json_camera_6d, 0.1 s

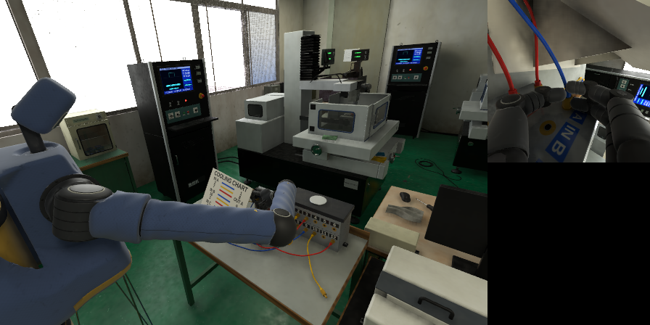R 68 237 1459, -55 25 80, -43 -90 -1, 2, tips 0 -16 160, 15 5 158, -15 14 160. Base. Camera 1787, -7 -91 -40
{"arm": {"position": [0.068, 0.237, 1.459], "rotation": [-0.717, 0.349, -0.604, -0.430, -0.903, -0.010], "gripper": 0.002, "thumb": [0.000, -0.016, 0.160], "index": [0.015, 0.005, 0.158], "middle": [-0.015, 0.014, 0.160]}, "base": [0.000, 0.000, 0.000]}

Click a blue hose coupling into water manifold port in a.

{"arm": {"position": [0.068, 0.238, 1.458], "rotation": [-0.717, 0.349, -0.603, -0.430, -0.903, -0.011], "gripper": 0.011, "thumb": [0.000, -0.021, 0.159], "index": [0.015, 0.019, 0.160], "middle": [-0.015, 0.019, 0.160]}, "base": [0.000, 0.000, 0.000]}
